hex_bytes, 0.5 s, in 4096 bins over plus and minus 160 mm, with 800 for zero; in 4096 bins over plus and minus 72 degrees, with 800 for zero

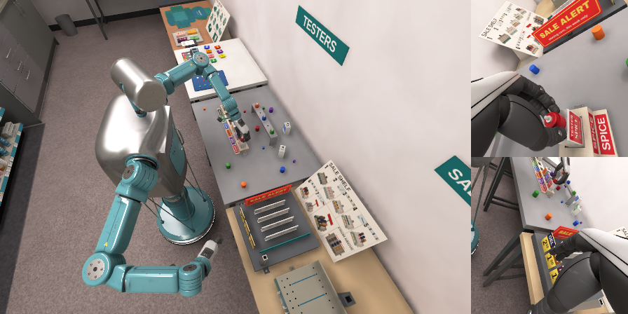R -116 926 166, 0 100 0, 42 0 91, 96, tips 15 -12 123, 21 106 124, 4 106 125. L 20 1020 830, 0 100 0, -75 0 66, 19, tips 16 -30 124, 24 -64 125, 7 -64 125. Base. Camera 1114, -2 83 56, 100 2 0

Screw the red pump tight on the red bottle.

8008008008008008000008008008008008008008008008007F77FB8008027FAAF6F4D800800800800800800800800800800800800
